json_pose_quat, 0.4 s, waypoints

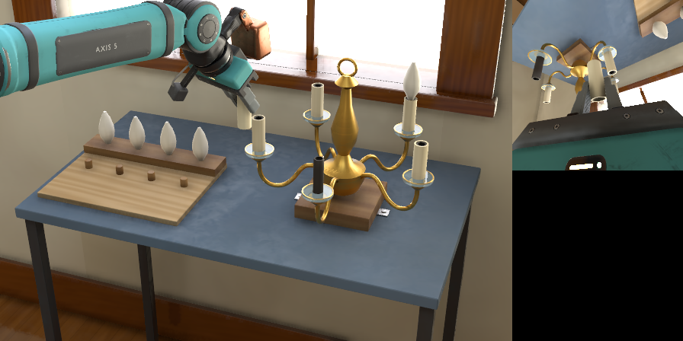R 615 -240 263, 52 -23 -82, 42 91 1, 25. Base. Camera -699 -711 912, 82 28 -49, 32 -95 -1
{"arm": {"position": [0.615, -0.240, 0.263], "rotation": [0.290, 0.207, 0.932, -0.061], "gripper": 0.025}, "base": [0.000, 0.000, 0.000]}

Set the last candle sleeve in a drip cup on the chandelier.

{"arm": {"position": [0.577, -0.387, 0.265], "rotation": [0.281, 0.303, 0.906, -0.095], "gripper": 0.021}}
